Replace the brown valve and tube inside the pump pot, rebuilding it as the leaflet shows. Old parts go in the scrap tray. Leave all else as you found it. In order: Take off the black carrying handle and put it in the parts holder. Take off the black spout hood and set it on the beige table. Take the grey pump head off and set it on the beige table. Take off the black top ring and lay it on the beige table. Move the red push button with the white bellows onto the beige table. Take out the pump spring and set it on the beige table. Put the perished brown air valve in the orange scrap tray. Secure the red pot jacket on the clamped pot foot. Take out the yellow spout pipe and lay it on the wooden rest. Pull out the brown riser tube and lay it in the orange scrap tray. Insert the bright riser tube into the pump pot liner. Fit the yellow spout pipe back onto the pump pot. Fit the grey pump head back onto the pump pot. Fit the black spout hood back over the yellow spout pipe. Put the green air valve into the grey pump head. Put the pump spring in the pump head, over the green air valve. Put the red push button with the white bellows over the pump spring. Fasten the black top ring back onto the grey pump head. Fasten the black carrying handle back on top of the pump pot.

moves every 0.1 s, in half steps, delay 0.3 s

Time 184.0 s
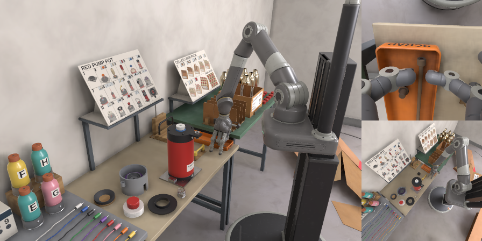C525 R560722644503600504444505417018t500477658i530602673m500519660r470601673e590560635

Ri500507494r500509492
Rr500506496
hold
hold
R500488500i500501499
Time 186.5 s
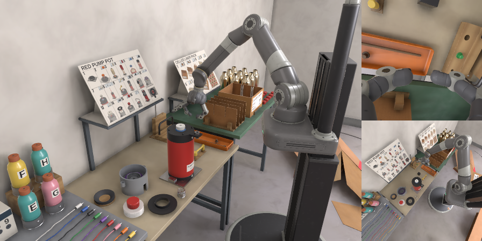C525 R512685667484598508413482545025t500475657i530624657m500523660r470625657e585551625

R434468529494556513500e469512491
R433466531494556515500
R432468529494556515500
R432468529494558515500
R432468529496558515500
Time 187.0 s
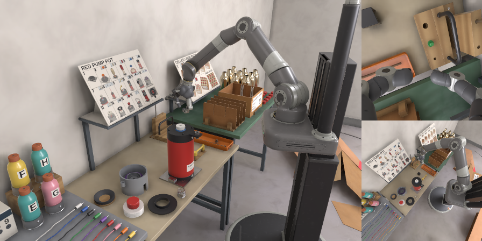C525 R493676676478597513453478585025t500475657i530624657m500523660r470625657e575554622

R434468529496556515500
R434468529494556515500
R431468531494556515500
R432470529496556515500
R434474527496554513500
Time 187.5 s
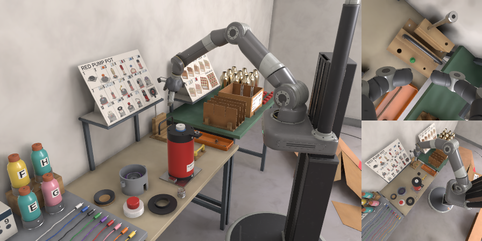C525 R474667685474595520508482598026t500475657i530624657m500523660r470625657e562560618

R441482525496548513500
R459506520497530510500
R480528513501512504500
R492534508
R495526505
